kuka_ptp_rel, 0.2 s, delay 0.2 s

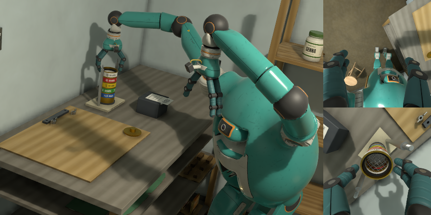R joints 77 127 -81 68 123 -82 -29, 254 -747 982, -1 -1 -100, 98 -21 0, 80, tips 0 -51 146, 12 46 147, -12 47 147. L joints 140 60 -67 90 -57 115 -18, 423 121 1205, 0 0 -100, 0 -100 0, 126, tips 0 75 145, 12 -74 147, -12 -74 147. Torso joints 410. Base. Camera 1378 1222 1774, -55 -74 -39, -83 53 15

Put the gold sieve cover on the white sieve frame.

R: PTP_REL {A1 0.01, A2 -0.01, A3 0.19, A4 -0.14, A5 -0.09, A6 -0.22, A7 -0.02}
R: GRIP(87.1)
